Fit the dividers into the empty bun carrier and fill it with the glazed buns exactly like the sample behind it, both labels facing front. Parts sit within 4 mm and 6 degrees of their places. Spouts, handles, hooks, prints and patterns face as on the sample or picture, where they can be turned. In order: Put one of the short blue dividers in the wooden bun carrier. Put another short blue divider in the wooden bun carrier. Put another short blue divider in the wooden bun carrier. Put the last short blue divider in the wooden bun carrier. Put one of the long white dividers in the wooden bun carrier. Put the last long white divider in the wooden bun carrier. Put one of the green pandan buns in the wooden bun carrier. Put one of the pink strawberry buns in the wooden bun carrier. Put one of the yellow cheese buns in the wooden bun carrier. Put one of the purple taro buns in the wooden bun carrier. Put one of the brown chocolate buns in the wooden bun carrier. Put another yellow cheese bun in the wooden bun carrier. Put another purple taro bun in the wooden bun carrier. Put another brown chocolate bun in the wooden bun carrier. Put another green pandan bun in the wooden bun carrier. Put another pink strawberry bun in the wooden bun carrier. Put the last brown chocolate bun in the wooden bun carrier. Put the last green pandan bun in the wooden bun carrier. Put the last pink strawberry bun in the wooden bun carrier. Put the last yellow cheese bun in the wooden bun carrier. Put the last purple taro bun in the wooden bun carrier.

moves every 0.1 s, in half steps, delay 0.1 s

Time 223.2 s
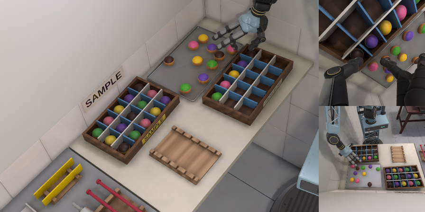C551 R545859612469595496406469486047t500463676i530624657m500534678r470625657e597716535

R505520503t500492500m500508500
R502516500e486508507
R496508499
R494502499
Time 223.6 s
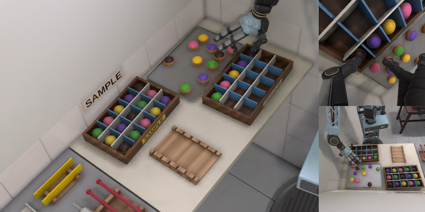C551 R546863612469595496406469486062t500456675i530625657m500541678r470625657e595717537

hold
hold
R496486499
R490472500t500499501
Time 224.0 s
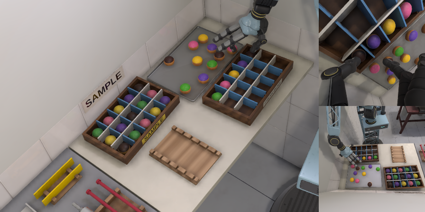C551 R545863612469595496406469486063t500456675i530625657m500542678r470625657e595717536

R461464500501496496500
R430468503500490492500
R405480504501486488500
R397492504503484486500
